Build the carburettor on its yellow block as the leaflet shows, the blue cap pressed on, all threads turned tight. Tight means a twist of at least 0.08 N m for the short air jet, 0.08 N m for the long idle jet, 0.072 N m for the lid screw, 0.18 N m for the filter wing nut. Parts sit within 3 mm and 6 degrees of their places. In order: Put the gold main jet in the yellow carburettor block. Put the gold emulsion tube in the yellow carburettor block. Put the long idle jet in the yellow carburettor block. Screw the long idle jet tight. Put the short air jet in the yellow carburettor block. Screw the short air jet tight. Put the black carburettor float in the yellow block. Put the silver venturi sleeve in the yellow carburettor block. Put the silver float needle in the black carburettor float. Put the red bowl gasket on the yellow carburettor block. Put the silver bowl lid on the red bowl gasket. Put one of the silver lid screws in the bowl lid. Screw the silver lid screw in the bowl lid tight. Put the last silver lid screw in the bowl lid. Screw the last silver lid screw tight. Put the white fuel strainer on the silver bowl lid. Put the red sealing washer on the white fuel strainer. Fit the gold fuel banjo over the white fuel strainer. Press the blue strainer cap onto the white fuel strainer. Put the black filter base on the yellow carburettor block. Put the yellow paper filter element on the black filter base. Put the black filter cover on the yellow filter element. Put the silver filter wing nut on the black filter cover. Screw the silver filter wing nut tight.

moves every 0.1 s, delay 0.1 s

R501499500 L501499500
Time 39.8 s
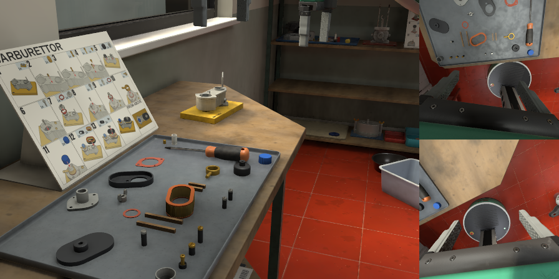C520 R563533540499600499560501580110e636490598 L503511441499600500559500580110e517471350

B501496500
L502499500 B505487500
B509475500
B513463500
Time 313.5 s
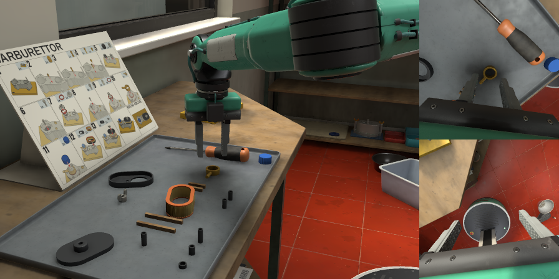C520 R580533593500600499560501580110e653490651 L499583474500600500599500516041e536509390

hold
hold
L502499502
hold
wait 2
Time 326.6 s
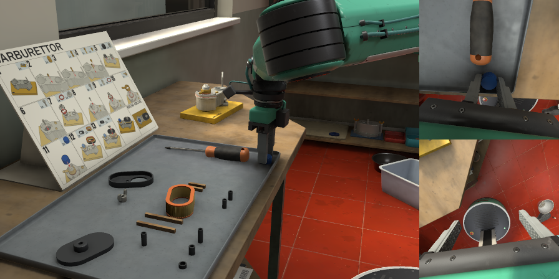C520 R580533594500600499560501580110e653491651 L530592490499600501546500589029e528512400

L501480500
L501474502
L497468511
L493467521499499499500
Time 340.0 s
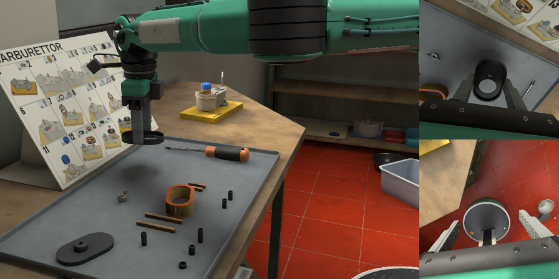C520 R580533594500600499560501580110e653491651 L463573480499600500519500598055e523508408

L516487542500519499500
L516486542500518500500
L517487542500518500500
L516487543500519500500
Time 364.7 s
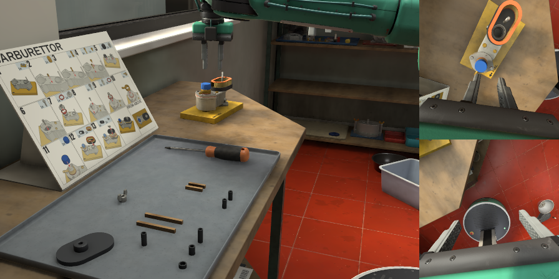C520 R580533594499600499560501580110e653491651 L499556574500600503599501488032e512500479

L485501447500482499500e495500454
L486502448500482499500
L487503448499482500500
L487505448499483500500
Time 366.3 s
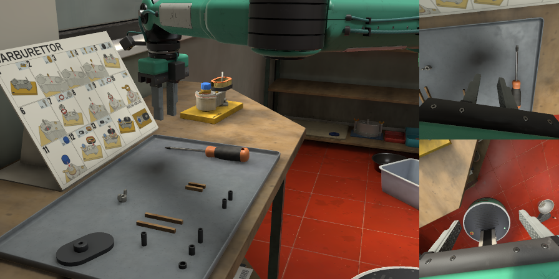C520 R580533593500600499560501580110e653491651 L472566479499600501553500585032e527507401

L486505449499482500500
L487505449499482500500
L487505449500482500500
L487504450500482500500
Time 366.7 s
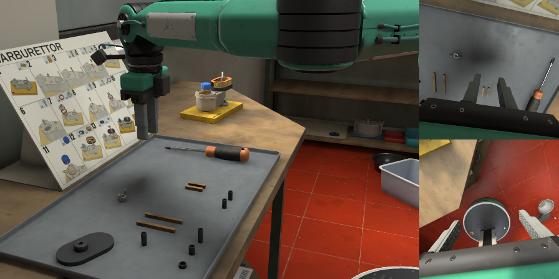C520 R580533593500600499560501580110e653491651 L465569457500600501528499596032e535509391

L487505449499482500500
L487505449499483501500
L486504449500482501500
L486504449500482500500
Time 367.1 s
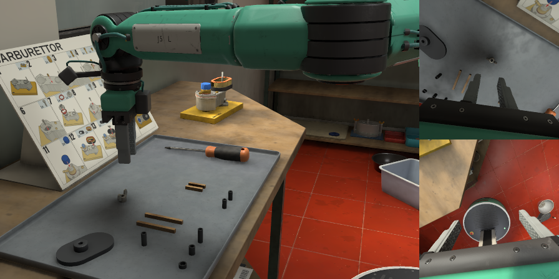C520 R580533593500600499560501580110e653491651 L459572434499600501500499600032e540510386

L487505449499482500500
L487505450499482500500
L487508452500483501500
L488511455500484501500
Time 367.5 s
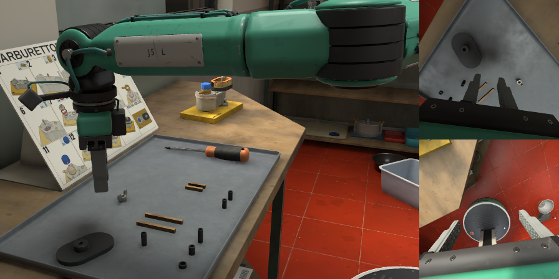C520 R580533593500600499560501580110e653491651 L453574414500600501476500597032e541511384

L492514467499487500500
L496516481499491500500
L499512493
L501506498
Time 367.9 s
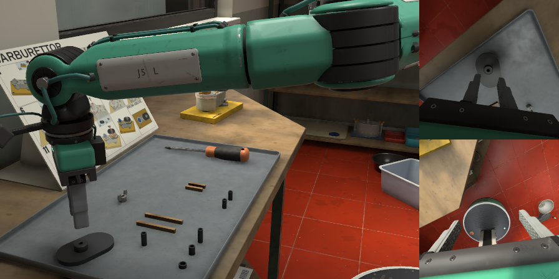C520 R580533593500600500560501580110e653491651 L448582399500600500457500590032e540512386

L501502500500500501500
hold
hold
hold
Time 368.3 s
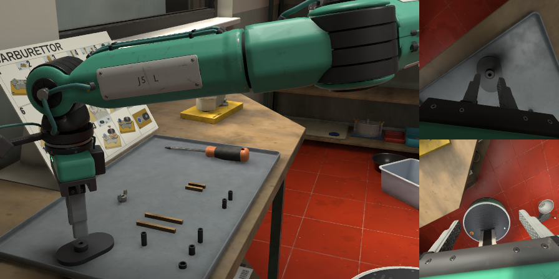C520 R580533593500600499560501580110e653491651 L448583399500600500457499590032e540512386

hold
L502498501
L502498502
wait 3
L501508500
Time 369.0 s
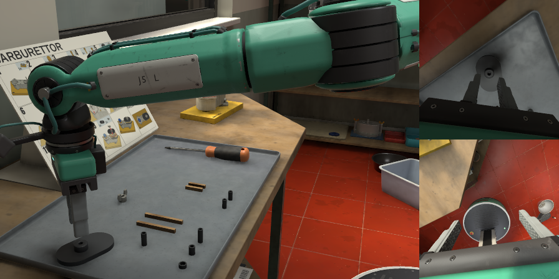C520 R580533593500600499560501580110e653491651 L448583399499600500457499590032e540512386

L501517500
L501518500
L501513500
L501506501
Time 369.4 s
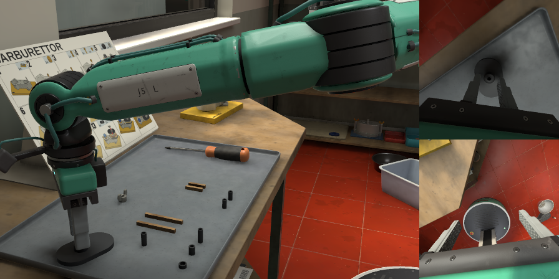C520 R580533593500600499560501580110e653491651 L448590399500600501457499590032e539513387

L501501501
hold
L501499500500500500468
hold
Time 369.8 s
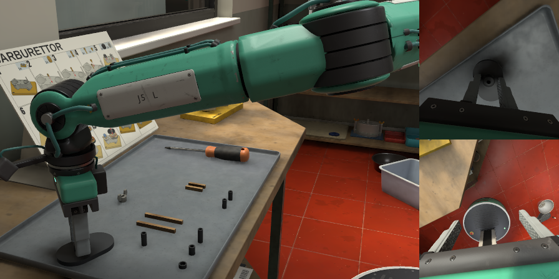C520 R580533593500600499560501580110e653491651 L448591399500600501457499590032e539513387

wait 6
L502499500
hold
hold
hold
L501494500
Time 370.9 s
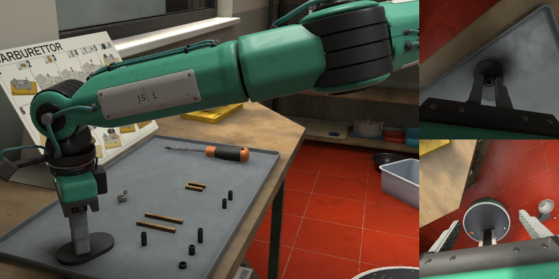C520 R580533593500600499560501580110e653491651 L448591399500600501457499590021e539513387

L501487500
L501479500
L502473503500501500500
L505470513500507500500
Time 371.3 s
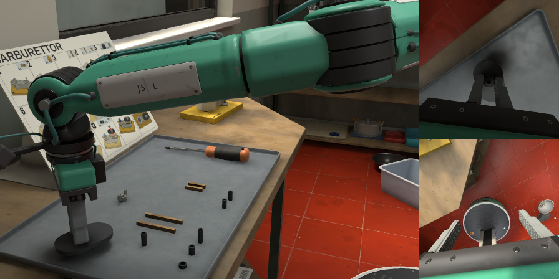C520 R580533593500600499560501580110e653491651 L448584399500600500457499590021e540512386

L509471525500513500500
L512479536500517500500
L513486543500519500500
L514490546500518500500
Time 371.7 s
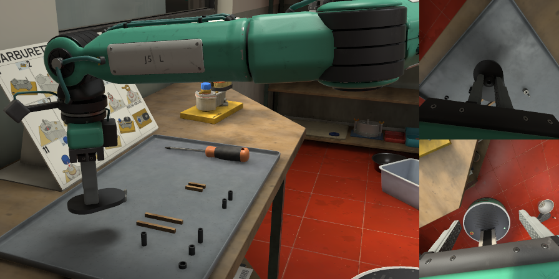C520 R580533594500600499560501580110e653491651 L453574414499600500480500598021e542511384

L514491547500518500500
L515491547500519499500
L515491547501519499500
L515491547501518500500
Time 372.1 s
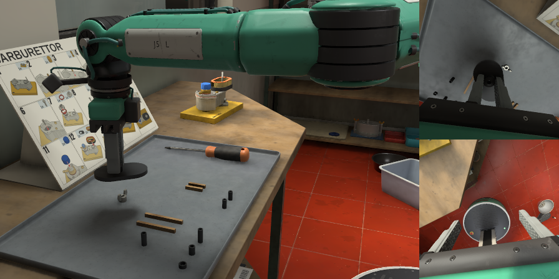C520 R580533593500600499560501580110e653491651 L458571432499600500505500600021e540511386

L515491546500518500500e488497512
Re500499500 L515491546500518500500e486496515
L514491546500518500500
L514490547500518500500
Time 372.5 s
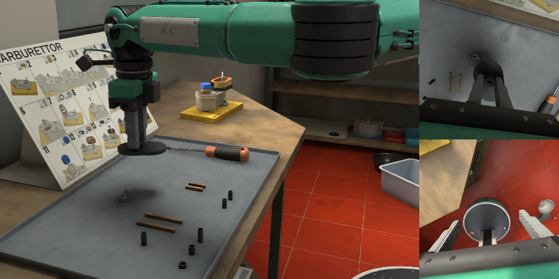C520 R580533593500600499560501580110e653491651 L465568455499600500536500593021e534510392

L515491547500519499500
L515491546501519499500
L515491547501518500500
L515491546500518500500e483496526
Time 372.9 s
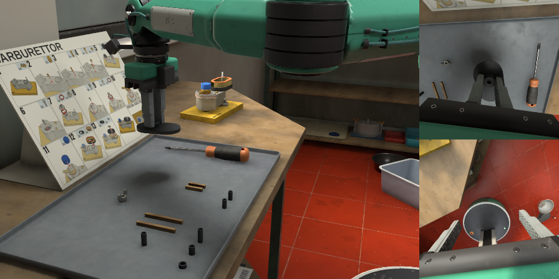C520 R580533593500600499560501580110e653491651 L471564476500600500561500580021e527510401

L515490546500518500500e482493529
L514490547500518500500
L514491546500518500500
L515491546501519500500
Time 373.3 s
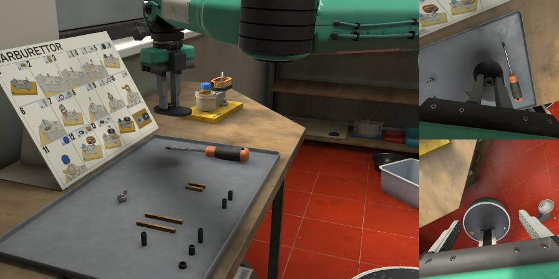C520 R580533594500600499560501580110e653491651 L477561496500600500580500560021e520508413

L515491547501519500500
L515491547500518500500
L514491546500518500500e487495538
L515491546501518501500e489492538
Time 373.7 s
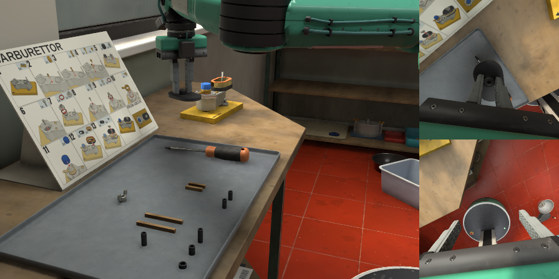C520 R580533594500600500560501580110e653491651 L483557517500600500594500534021e514506429

L515491546501518501500
L514490547500519500500
L514491547500519500500
L515492546500518500500
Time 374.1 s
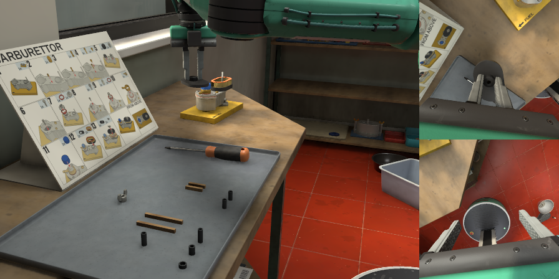C520 R580533594500600500560501580110e653491651 L489554538500600500600500506021e510504447

L515492546501518500500
L515493546501518501500e500495544
L515494546501518501500e502494546
L514494546500518500500e505497546
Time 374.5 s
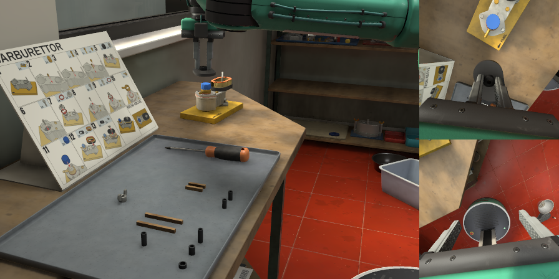C520 R580533594500600499560501580110e653491651 L495551558500600501598500478021e510502466

L514497546500518500500e507499547
L515498547501518501500
L515498547501519501500
L515499546501519500500
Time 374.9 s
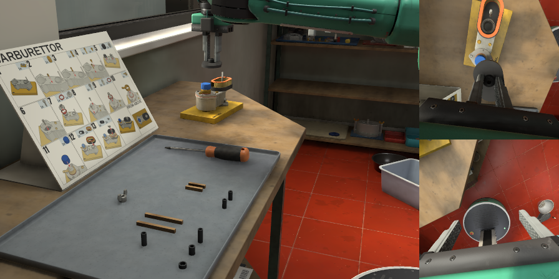C520 R580533594500600499560501580110e653491651 L501550579500600500587500451021e514502486

L514499546501518500500
L514503545501518501500e521500549
L513508541500517501500
L509514528501512501500
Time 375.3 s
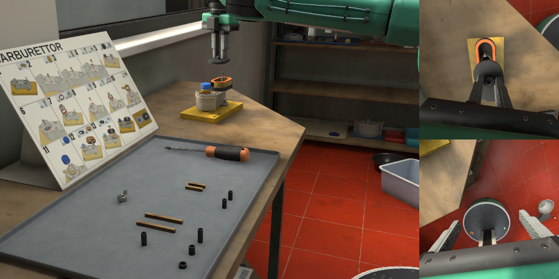C520 R580533594500600499560501580110e653491651 L507552600500600500571500429021e522503507

L505518514501507500500
L501514503
L500508499500501500500
L500503498
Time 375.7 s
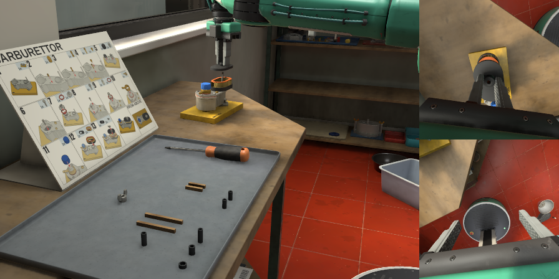C520 R580533594499600499560501580110e653491651 L508559604500600501566500425021e524506511

L501501499
hold
hold
L500499498
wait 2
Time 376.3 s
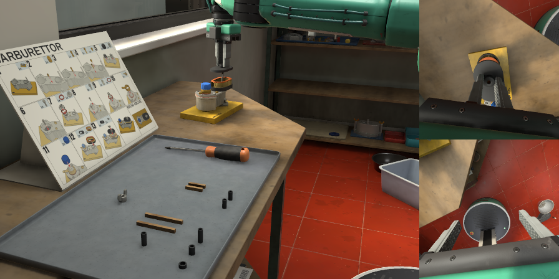C520 R580533594499600499560501580110e653491651 L508560604500600501566500425021e524507511

L501499499
hold
hold
L500499498
L500499497
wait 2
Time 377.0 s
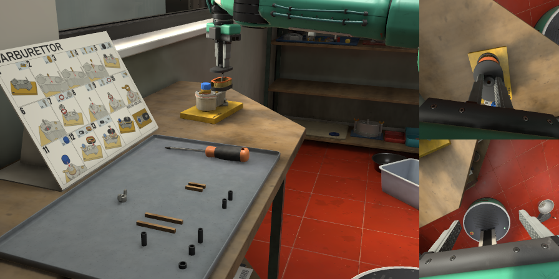C520 R580533594499600499560501580110e653491651 L508560603500600501566500425021e524507510

hold
L501500499
L501502499501500501500
L501504499
L501504499
L501504499
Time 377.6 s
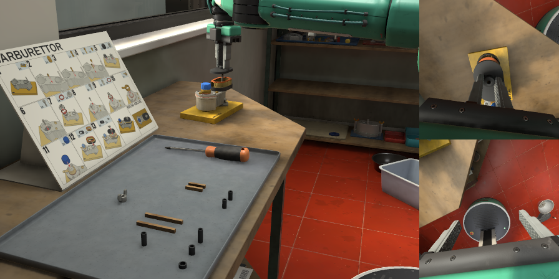C520 R580533594499600499560501580110e653491651 L508561603499600501566501425021e524507510

L501504499
L500504499
L500503499
L501503498
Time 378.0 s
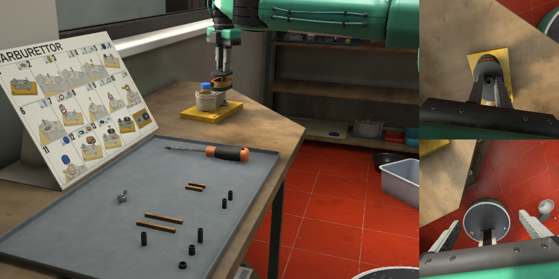C520 R580533594499600499560501580110e653491651 L508563604500600501566501425021e524509510

L501504498
L500504499
L500504499
L501503499
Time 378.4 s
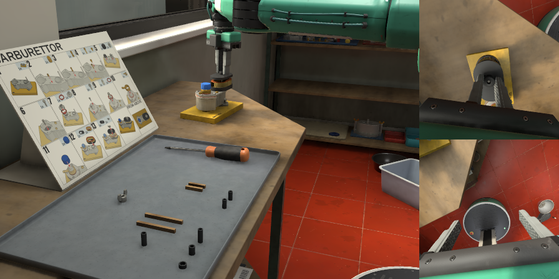C520 R580533594499600499560501580110e653491651 L508566604500600502566501425021e524510510

L501503498
L501504498
L500504499
L501502499
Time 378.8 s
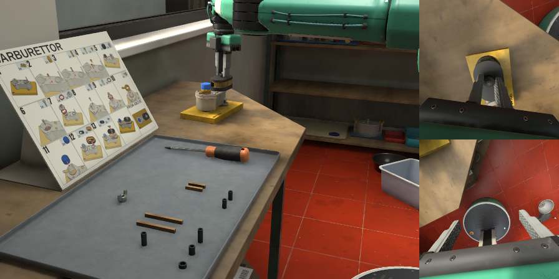C520 R580533594499600499560501580110e653491651 L508568603499600502566502425021e524511510

L501500499
hold
hold
L501500499500500500510
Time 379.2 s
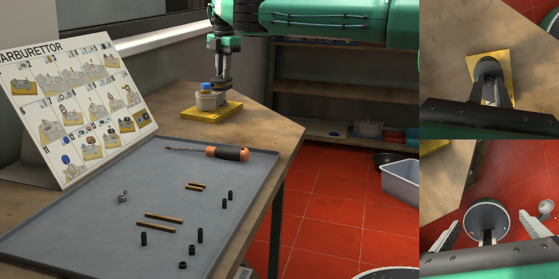C520 R580533594499600499560501580110e653491651 L508568603499600501566501425021e524512510

L501500499500500500507
hold
hold
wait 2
L500486499e502492503
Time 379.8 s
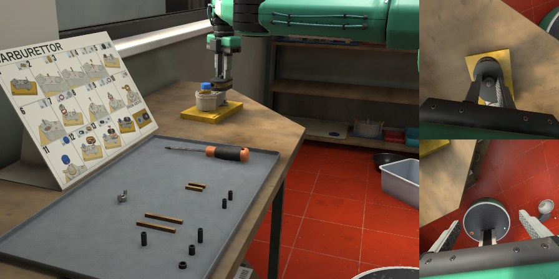C520 R580533594499600499560501580110e653491651 L508568604499600501566501425028e524512510

L499474497e501485500
L496472485500494500500
L492477471500487500500
L488484460500484500500
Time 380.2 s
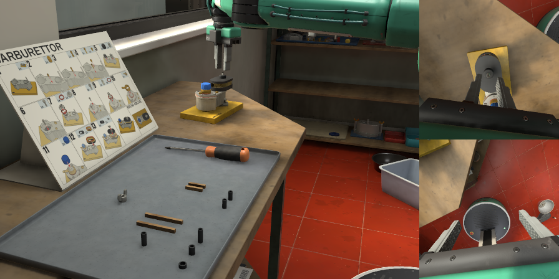C520 R581533594499600499560501580110e653491651 L507559599499600501571501429028e521506504

L486493452500483499513
L485499449500482499500e482500453
L484500449500482500500e485500455
L485500448499482500500e488502455
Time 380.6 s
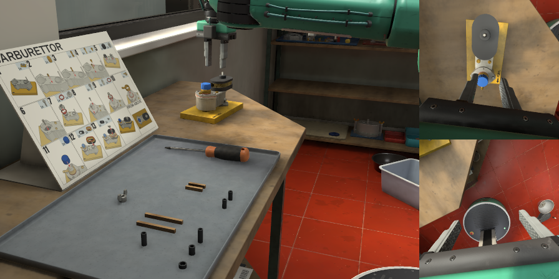C520 R580533594499600499560501580110e653491651 L501556582499600502585501447041e514505488

L485502448499482499500e491503456
L485502449500482499500e494500454
L485503450500482500500
L485503450499482500500
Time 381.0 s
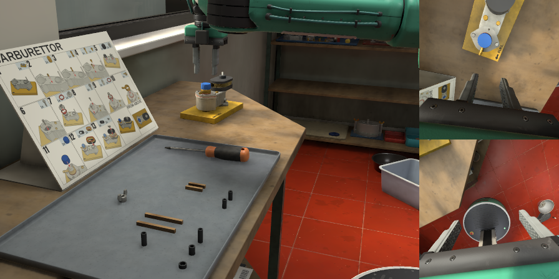C520 R580533594500600499560501580110e653491651 L493557557499600501597501476041e509505461

L485505450499482499500
L485507450500482499500
L486507450500483500500e505503458
L486507451499483500500e507501460
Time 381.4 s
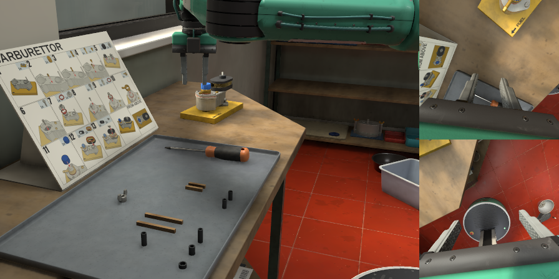C520 R580533594500600499560501580110e653491651 L486560535500600501600500504041e511507441

L485506451499482500500
L485507451500482500500
L486507451500482500500
L486507451500482500500
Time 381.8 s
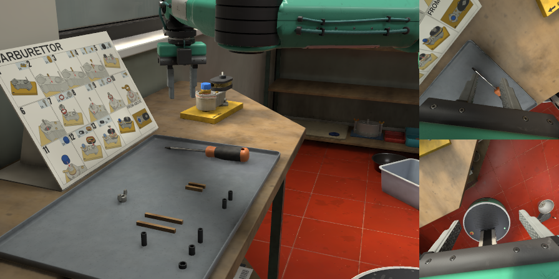C520 R580533594500600499560501580110e653491651 L479564513499600501595500531041e515509423

L485507450500482500500
L486507451499483500500e513501470
L486507451499482500500e513500473
L485506451500482500500e514502474
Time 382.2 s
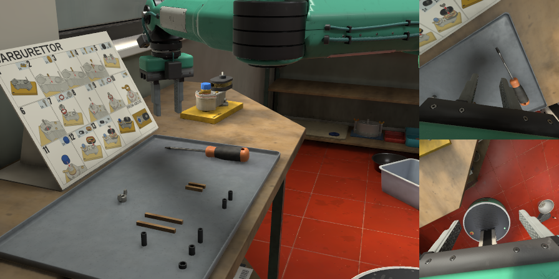C520 R580533593500600499560501580110e653491651 L472568491499600500583500555041e522510409

L486507451500482500500e514502476
L486506451500482500500
L486506451500482500500
L486506452500483500500
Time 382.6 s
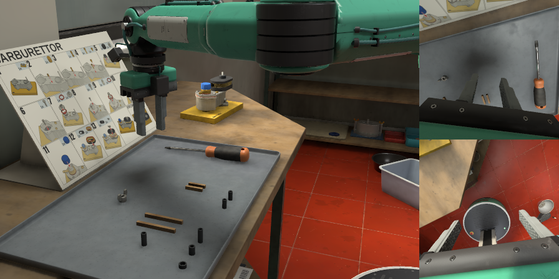C520 R580533593500600499560501580110e653491651 L465571469500600501565499576041e529511398

L485507452499483501500
L486510453499483501500
L488513456500483500500
L492516468500487500500
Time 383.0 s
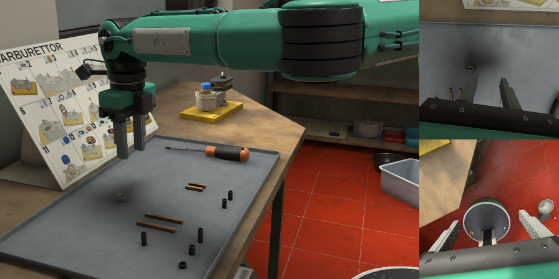C520 R580533593500600499560501580110e653491651 L459575450499600501545500589041e533512393

L495517482500491500500
L499512493
L501505499
L501502500499500501500
